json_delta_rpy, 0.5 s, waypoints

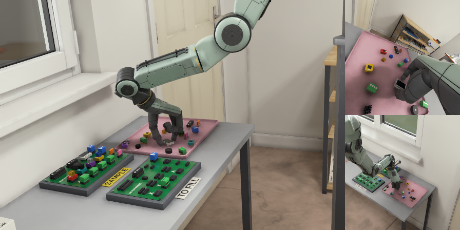R 485 210 27, 0 -3 -100, -9 -100 3, 19, tips 19 30 149, 20 84 150, 8 52 89, -13 48 79. Camera -623 1045 576, 75 -58 -32, -64 -77 -9

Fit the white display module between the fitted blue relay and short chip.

{"arm": {"position": {"x": -0.4, "y": -0.1, "z": -4.4}, "rotation": {"roll": 0.1, "pitch": -0.1, "yaw": 0.0}, "grip": 0.07, "thumb": {"thumb_x": 0.0, "thumb_y": 8.9, "thumb_z": -0.7}, "index": {"index_x": 0.1, "index_y": -7.1, "index_z": -0.6}, "middle": {"middle_x": -0.4, "middle_y": -0.5, "middle_z": 0.1}, "ring": {"ring_x": 0.0, "ring_y": 0.0, "ring_z": 0.1}}}
